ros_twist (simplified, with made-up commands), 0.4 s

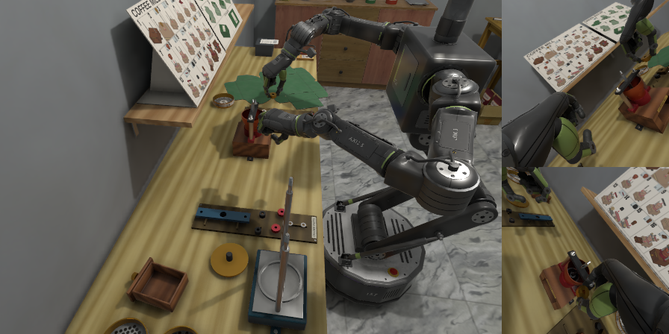R 512 -54 218, 0 1 -100, 87 50 0, 10, tips 14 31 124, 15 67 125, 7 45 63, -10 43 56, -22 42 51. L 510 212 218, 44 -24 -87, -76 41 -50, 12, tips 17 -27 106, 18 -66 108, 6 -44 74, -10 -40 66, -22 -39 60. Base. Camera 448 977 760, 11 -74 -66, -99 -14 0

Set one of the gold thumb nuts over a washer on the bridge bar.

right_twist: {linear: {x: 0.128, y: 0.192, z: 0.021}, angular: {x: 0.00, y: 0.02, z: 0.18}}
right_gripper: {position: 0.000}
right_thumb: {thumb_x: 0.000, thumb_y: 0.000, thumb_z: 0.000}
right_index: {index_x: 0.000, index_y: 0.000, index_z: 0.000}
right_middle: {middle_x: 0.000, middle_y: 0.000, middle_z: 0.000}
right_ring: {ring_x: 0.000, ring_y: 0.000, ring_z: 0.000}
right_little: {little_x: 0.000, little_y: 0.000, little_z: 0.000}
left_twist: {linear: {x: 0.000, y: 0.001, z: 0.000}, angular: {x: 0.00, y: 0.00, z: 0.00}}
left_gripper: {position: 0.013}
left_thumb: {thumb_x: 0.000, thumb_y: 0.000, thumb_z: 0.000}
left_index: {index_x: 0.000, index_y: 0.000, index_z: 0.000}
left_middle: {middle_x: 0.000, middle_y: 0.000, middle_z: 0.000}
left_ring: {ring_x: 0.000, ring_y: 0.000, ring_z: 0.000}
left_little: {little_x: 0.000, little_y: 0.000, little_z: 0.000}
cmd_vel: {linear: {x: 0.000, y: 0.000}, angular: {z: 0.000}}
